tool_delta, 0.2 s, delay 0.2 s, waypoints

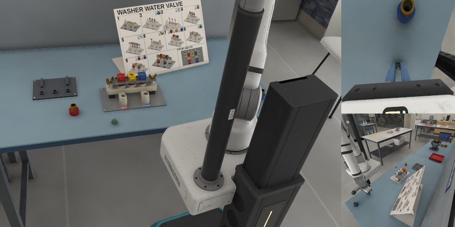R 339 869 1156, 0 100 0, 42 0 -91, 13. Base. Camera 893, 6 65 76, 100 -9 0

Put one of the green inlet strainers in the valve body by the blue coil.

R447485474500500484487 B499500500
